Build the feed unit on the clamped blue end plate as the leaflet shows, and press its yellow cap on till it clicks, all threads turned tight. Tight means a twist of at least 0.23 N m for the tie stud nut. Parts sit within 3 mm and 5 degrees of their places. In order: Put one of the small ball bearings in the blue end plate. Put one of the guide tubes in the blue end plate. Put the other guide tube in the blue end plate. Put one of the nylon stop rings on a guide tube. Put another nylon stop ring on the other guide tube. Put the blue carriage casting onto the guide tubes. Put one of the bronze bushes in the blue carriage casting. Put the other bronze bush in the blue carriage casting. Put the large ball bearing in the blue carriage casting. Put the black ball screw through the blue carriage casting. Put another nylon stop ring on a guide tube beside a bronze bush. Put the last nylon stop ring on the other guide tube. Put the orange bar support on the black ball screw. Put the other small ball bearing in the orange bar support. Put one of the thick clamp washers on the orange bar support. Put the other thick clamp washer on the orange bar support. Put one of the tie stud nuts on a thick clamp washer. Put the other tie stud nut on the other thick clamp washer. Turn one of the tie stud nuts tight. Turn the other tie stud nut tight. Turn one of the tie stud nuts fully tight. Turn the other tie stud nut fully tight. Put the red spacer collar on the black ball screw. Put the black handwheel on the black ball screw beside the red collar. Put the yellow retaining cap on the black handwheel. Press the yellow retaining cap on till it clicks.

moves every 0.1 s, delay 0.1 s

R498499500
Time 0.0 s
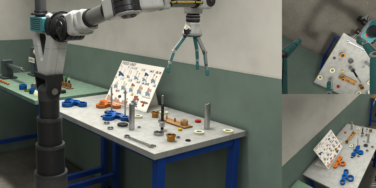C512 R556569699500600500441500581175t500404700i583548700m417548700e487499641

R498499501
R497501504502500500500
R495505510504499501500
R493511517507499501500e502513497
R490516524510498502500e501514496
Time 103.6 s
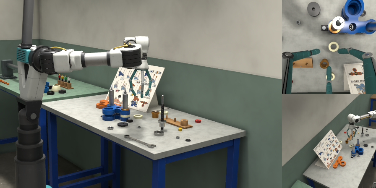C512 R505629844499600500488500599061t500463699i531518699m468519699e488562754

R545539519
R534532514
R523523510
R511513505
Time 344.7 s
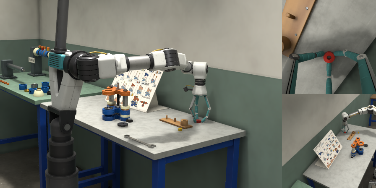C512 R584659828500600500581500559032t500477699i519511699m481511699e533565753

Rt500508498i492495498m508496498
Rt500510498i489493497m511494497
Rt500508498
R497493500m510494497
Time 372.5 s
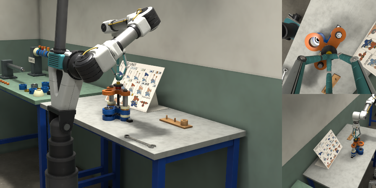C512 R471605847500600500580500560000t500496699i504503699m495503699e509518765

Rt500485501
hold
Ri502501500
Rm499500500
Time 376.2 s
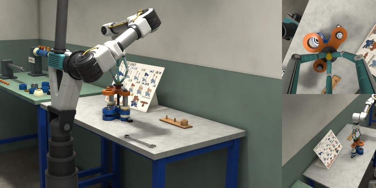C512 R471609848500600500580500560015t500486698i512507699m489507698e509520766

R498501500
hold
hold
hold
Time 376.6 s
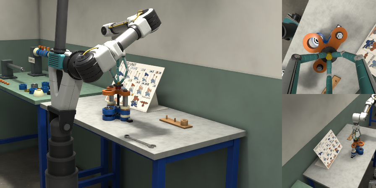C512 R470609848500600500580500560015t500486698i512507699m489507698e509520766

R499500500t500505498i492495497m507496497
Rt500499500i500500501m500500501
Ri501500500m499500500
R498498499t500499500i501501500m499501500
R497490499t500498500i502501499m498501499
R496480498t500497500i502501500m498502500
R491467494t500491500i508504500m491505500e493485493
R484459489t500486501i512507501m486508501
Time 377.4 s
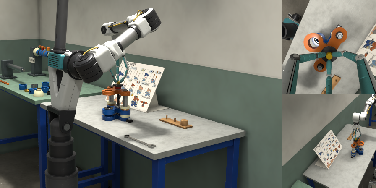C512 R470607847500600500580500560021t500482698i515509699m486508698e509519765

R477454484t500484501i514508500m485508501
R472454481t500490501
R472458481i505503500m495503500
R474464483t500499500
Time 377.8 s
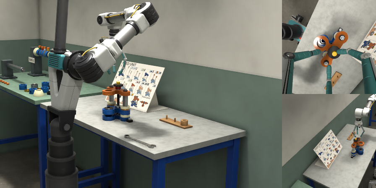C512 R465594844500600500580499561053t500466699i529516699m472516699e506512761

R480473487e491485493
R486482490
R491490495
R495495498
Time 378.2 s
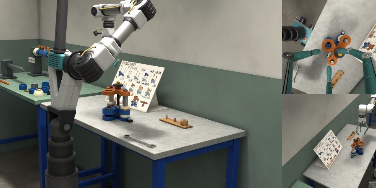C512 R457582838500600500580499560059t500464699i531518699m469518699e503506758

hold
hold
hold
hold
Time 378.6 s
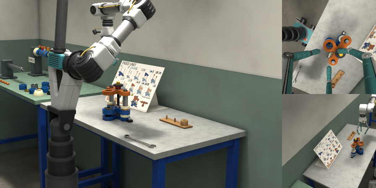C512 R457581837500600500580500560059t500464699i531518699m469518699e502506758

hold
hold
hold
hold
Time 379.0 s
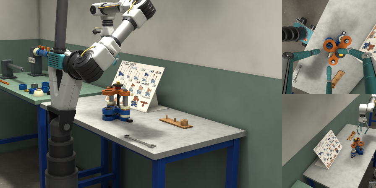C512 R456581837500600500580500560059t500464699i531518699m469518699e502506758

hold
hold
hold
hold
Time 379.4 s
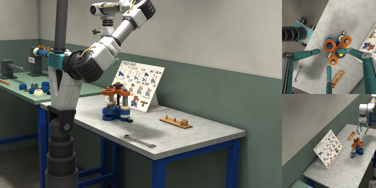C512 R456581837500600500580500560059t500464699i531518699m469518699e502506758

done
